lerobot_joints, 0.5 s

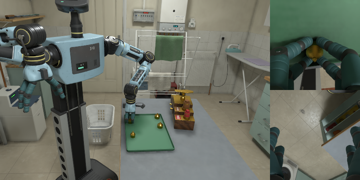R joints 28 112 -8 123 118 -96 -62, 327 -373 393, 0 0 -100, 0 100 0, 112, tips 19 -66 131, 19 66 131, -19 66 131, -19 -66 131. L joints 57 54 -102 123 -130 71 20, 299 170 23, 0 0 -100, 52 -86 0, 5, tips 19 9 131, 19 -11 132, -19 -11 131, -19 10 132. Torso joints 827. Base. Camera 936 -655 707, -54 74 -41, 80 60 4
{"right_j1.pos": 27.9, "right_j2.pos": 112.1, "right_j3.pos": -7.9, "right_j4.pos": 123.4, "right_j5.pos": 118.4, "right_j6.pos": -96.4, "right_j7.pos": -62.0, "right_grip.pos": 100, "right_thumb_x.pos": 18.6, "right_thumb_y.pos": -65.8, "right_thumb_z.pos": 131.2, "right_index_x.pos": 18.6, "right_index_y.pos": 65.7, "right_index_z.pos": 131.2, "right_middle_x.pos": -18.6, "right_middle_y.pos": 65.7, "right_middle_z.pos": 131.2, "right_ring_x.pos": -18.6, "right_ring_y.pos": -65.7, "right_ring_z.pos": 131.2, "left_j1.pos": 56.9, "left_j2.pos": 54.0, "left_j3.pos": -102.0, "left_j4.pos": 123.5, "left_j5.pos": -129.8, "left_j6.pos": 70.9, "left_j7.pos": 19.8, "left_grip.pos": 4, "left_thumb_x.pos": 18.6, "left_thumb_y.pos": 9.3, "left_thumb_z.pos": 130.9, "left_index_x.pos": 18.6, "left_index_y.pos": -11.4, "left_index_z.pos": 131.6, "left_middle_x.pos": -18.6, "left_middle_y.pos": -10.9, "left_middle_z.pos": 131.2, "left_ring_x.pos": -18.6, "left_ring_y.pos": 9.9, "left_ring_z.pos": 131.7, "t1.pos": 827.4, "forward.pos": 0.0, "left.pos": 0.0, "turn_left.pos": 0.0}

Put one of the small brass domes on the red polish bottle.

{"right_j1.pos": 28.0, "right_j2.pos": 112.1, "right_j3.pos": -7.9, "right_j4.pos": 123.4, "right_j5.pos": 118.4, "right_j6.pos": -96.4, "right_j7.pos": -62.0, "right_grip.pos": 100, "right_thumb_x.pos": 18.6, "right_thumb_y.pos": -65.8, "right_thumb_z.pos": 131.2, "right_index_x.pos": 18.6, "right_index_y.pos": 65.7, "right_index_z.pos": 131.2, "right_middle_x.pos": -18.6, "right_middle_y.pos": 65.7, "right_middle_z.pos": 131.2, "right_ring_x.pos": -18.6, "right_ring_y.pos": -65.7, "right_ring_z.pos": 131.2, "left_j1.pos": 60.2, "left_j2.pos": 57.2, "left_j3.pos": -98.8, "left_j4.pos": 126.7, "left_j5.pos": -124.5, "left_j6.pos": 74.0, "left_j7.pos": 19.7, "left_grip.pos": 0, "left_thumb_x.pos": 18.6, "left_thumb_y.pos": 1.1, "left_thumb_z.pos": 127.6, "left_index_x.pos": 18.6, "left_index_y.pos": 4.9, "left_index_z.pos": 124.9, "left_middle_x.pos": -18.6, "left_middle_y.pos": 2.6, "left_middle_z.pos": 125.4, "left_ring_x.pos": -18.6, "left_ring_y.pos": -6.8, "left_ring_z.pos": 124.9, "t1.pos": 827.4, "forward.pos": 0.0, "left.pos": 0.0, "turn_left.pos": 0.0}
